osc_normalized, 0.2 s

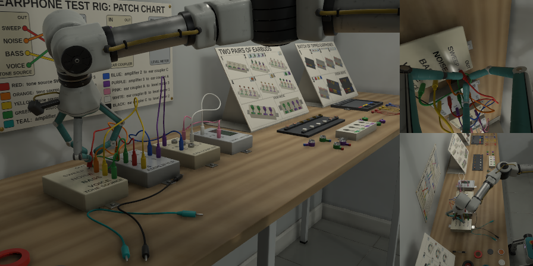R 775 29 42, 25 -28 -93, 63 -68 38, 17, tips 0 -15 167, 12 7 168, -13 7 168. Base. Camera 66 516 318, 62 -75 -25, -77 -64 0

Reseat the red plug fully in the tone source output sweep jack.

[-0.010, 0.018, -0.002, 0.000, 0.000, 0.000, 0.91, 0.000, 0.029, 0.000, -0.027, -0.015, 0.000, 0.021, -0.008, 0.000, 0.000, 0.000, 0.000]
